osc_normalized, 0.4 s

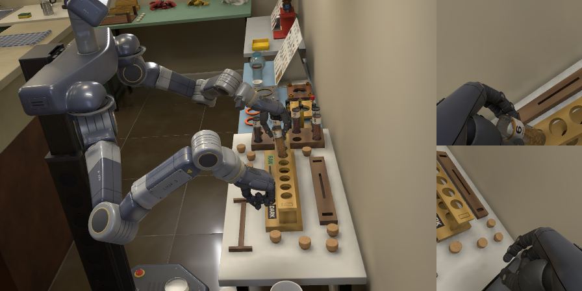R 511 -380 217, 0 0 -100, 91 40 0, 0, tips 17 47 121, 21 73 125, 5 33 83, -10 40 66, -21 39 59. L 577 59 181, 16 2 -99, -99 -2 -16, 25, tips 16 -25 124, 24 -65 125, 6 -66 126, -10 -43 56, -22 -42 51. Base. Camera 553 -1297 929, -11 86 -50, 99 7 -11

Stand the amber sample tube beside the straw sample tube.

[0.000, 0.000, 0.000, 0.000, 0.000, 0.000, 0.99, 0.000, 0.000, 0.000, 0.000, 0.000, 0.000, 0.000, 0.000, 0.000, 0.000, 0.000, 0.000, 0.000, 0.000, 0.000, 0.087, 0.001, -0.257, -0.010, 0.191, 0.002, 0.78, 0.001, -0.018, -0.006, 0.000, 0.000, 0.000, 0.000, 0.000, 0.000, 0.000, 0.000, 0.000, 0.000, 0.000, 0.000, 0.000, 0.000, 0.000]
